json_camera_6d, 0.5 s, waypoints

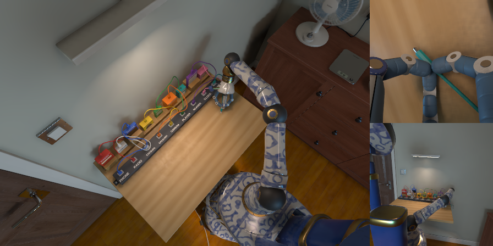R 199 -86 1171, -9 84 54, 11 -53 84, 3, tips 0 -9 130, 10 3 133, -8 2 134. Base. Camera 1052, 0 -39 -92
{"arm": {"position": [0.199, -0.086, 1.171], "rotation": [-0.989, -0.140, 0.044, 0.112, -0.529, 0.841], "gripper": 0.003, "thumb": [0.000, -0.009, 0.130], "index": [0.010, 0.003, 0.133], "middle": [-0.008, 0.002, 0.134]}, "base": [0.000, 0.000, 0.000]}

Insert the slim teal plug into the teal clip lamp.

{"arm": {"position": [0.199, -0.101, 1.134], "rotation": [-0.989, -0.139, 0.044, 0.112, -0.528, 0.842], "gripper": 0.000, "thumb": [0.000, -0.003, 0.128], "index": [-0.003, -0.002, 0.125], "middle": [0.005, -0.003, 0.124]}, "base": [0.000, 0.000, 0.000]}
